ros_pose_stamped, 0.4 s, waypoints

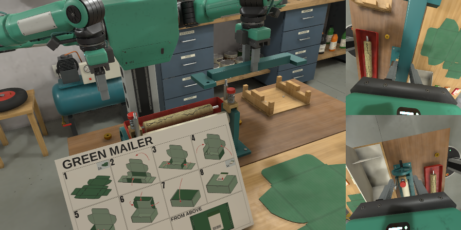R 641 -265 1098, 0 0 -100, -100 -1 0, 54. L 664 187 1084, 0 1 -100, 100 1 0, 32. Base. Camera 1369 -317 1420, -82 28 -51, 36 93 -8
right_pose: {position: {x: 0.6411, y: -0.2651, z: 1.0977}, orientation: {x: 0.710, y: -0.704, z: 0.000, w: 0.000}}
right_gripper: {position: 0.0538}
left_pose: {position: {x: 0.6640, y: 0.1874, z: 1.0839}, orientation: {x: -0.703, y: -0.711, z: -0.004, w: 0.001}}
left_gripper: {position: 0.0318}
base: {forward: 0.0000, left: 0.0000, turn_left: 0.000}

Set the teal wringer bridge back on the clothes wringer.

right_pose: {position: {x: 0.6408, y: -0.2660, z: 1.0974}, orientation: {x: 0.710, y: -0.704, z: 0.000, w: 0.000}}
left_pose: {position: {x: 0.6573, y: 0.0391, z: 1.0868}, orientation: {x: -0.705, y: -0.709, z: -0.003, w: 0.000}}
left_gripper: {position: 0.0000}
base: {forward: 0.0000, left: 0.0002, turn_left: 0.000}
